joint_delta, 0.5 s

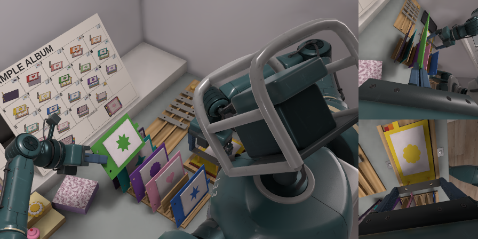R joints 84 59 -98 128 -101 82 -26, 345 -214 75, 1 0 -100, -99 -11 -1, 104. L joints 74 37 -72 83 125 -74 -27, 480 55 183, -25 -76 -61, -82 -16 54, 2. Torso joints 376. Base. Camera -147 456 1037, 48 -53 -70, -74 -67 0

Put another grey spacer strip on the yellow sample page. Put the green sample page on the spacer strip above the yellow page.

R481495490491476484501492 L500500500500500500500498 B500500500
